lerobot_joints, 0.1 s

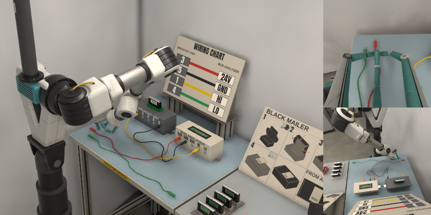R joints 102 5 -135 101 -135 0 -10, 406 204 892, 1 71 -71, 86 -37 -35, 23, tips 0 -15 199, 14 8 199, 20 -11 176. Torso joints 444. Camera -710 -1419 2122, 59 64 -49, 74 -67 1
{"j1.pos": 101.6, "j2.pos": 5.4, "j3.pos": -135.5, "j4.pos": 100.9, "j5.pos": -135.3, "j6.pos": -0.2, "j7.pos": -10.4, "grip.pos": 13, "thumb_x.pos": 0.0, "thumb_y.pos": -15.2, "thumb_z.pos": 199.3, "index_x.pos": 13.6, "index_y.pos": 8.0, "index_z.pos": 199.4, "middle_x.pos": 19.8, "middle_y.pos": -11.5, "middle_z.pos": 176.0, "t1.pos": 443.6}

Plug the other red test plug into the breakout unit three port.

{"j1.pos": 100.4, "j2.pos": 4.5, "j3.pos": -135.3, "j4.pos": 99.6, "j5.pos": -135.5, "j6.pos": -0.3, "j7.pos": -10.5, "grip.pos": 13, "thumb_x.pos": 0.0, "thumb_y.pos": -15.1, "thumb_z.pos": 199.3, "index_x.pos": 13.6, "index_y.pos": 7.9, "index_z.pos": 199.4, "middle_x.pos": 19.4, "middle_y.pos": -11.1, "middle_z.pos": 176.7, "t1.pos": 443.5}
